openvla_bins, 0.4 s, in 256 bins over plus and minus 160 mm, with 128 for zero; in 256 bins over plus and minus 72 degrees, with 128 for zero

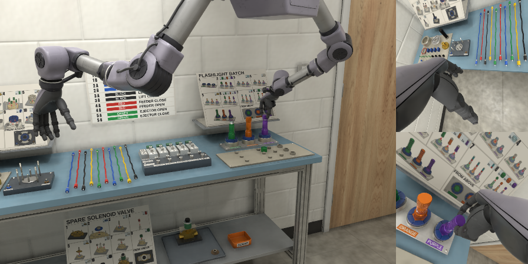R 354 -87 1671, 2 96 27, -30 -25 92, 13, tips 15 28 124, 22 66 125, 5 45 63, -12 43 56, -28 40 51. L -422 -4 1002, 35 93 8, 76 -23 -60, 96, tips 15 12 123, 26 -105 124, 5 -106 125, -16 -106 122, -40 -102 103. Base. Camera 1402, -3 -96 -28

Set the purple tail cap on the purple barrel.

128 129 126 131 201 149 0 128 128 128 128 128 128 128 128 128 128 128 128 128 128 128 128 128 128 128 128 128 255 128 128 128 128 128 128 128 128 128 128 128 128 128 128 128 128 128 128
